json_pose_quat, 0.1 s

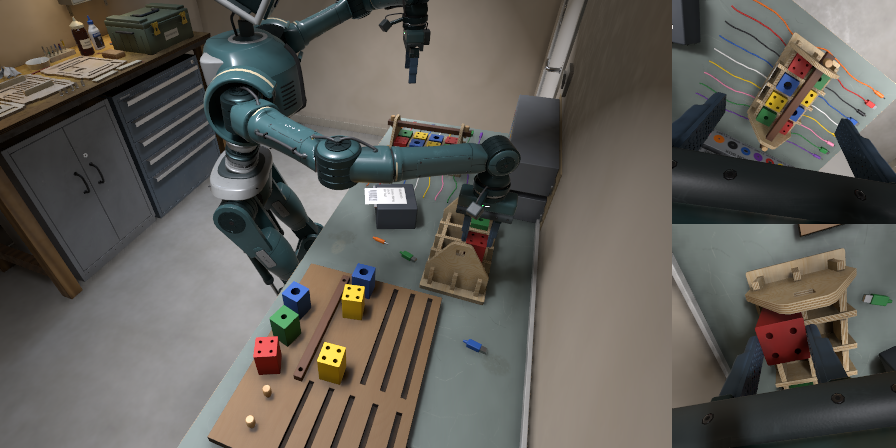R 582 -423 985, 0 0 -100, -94 33 0, 43. L 468 110 1163, 0 0 -100, 0 100 0, 110. Base. Camera 322 -1100 1599, -6 76 -65, 100 5 -3
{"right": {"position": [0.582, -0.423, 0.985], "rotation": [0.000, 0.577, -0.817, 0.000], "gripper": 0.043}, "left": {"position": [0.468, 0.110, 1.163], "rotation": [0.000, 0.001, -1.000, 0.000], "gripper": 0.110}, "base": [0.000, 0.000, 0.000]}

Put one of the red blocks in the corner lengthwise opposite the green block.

{"right": {"position": [0.581, -0.426, 0.979], "rotation": [0.000, 0.574, -0.819, 0.000], "gripper": 0.033}}
